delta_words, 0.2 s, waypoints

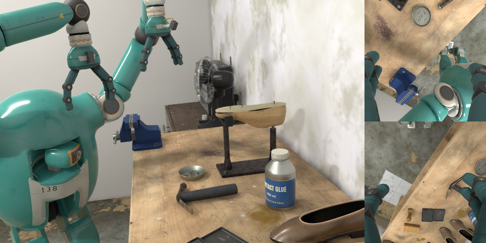R -272 191 951, 1 100 -1, 73 -1 68, 108, tips 0 -63 146, 12 62 147, -12 62 147. L -78 130 1144, 1 100 -2, -72 -1 -70, 126, tips 0 75 145, 12 -74 147, -12 -74 147. Camera 1396, -2 28 96, 100 8 0

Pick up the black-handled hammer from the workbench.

R right 31 down 14 near 1 tipnear 1 ccw 4 tipright 1 close 15t500506500i500489500m500489500 L right 12 up 7 near 4 tipnear 1 ccw 7 tipright 1
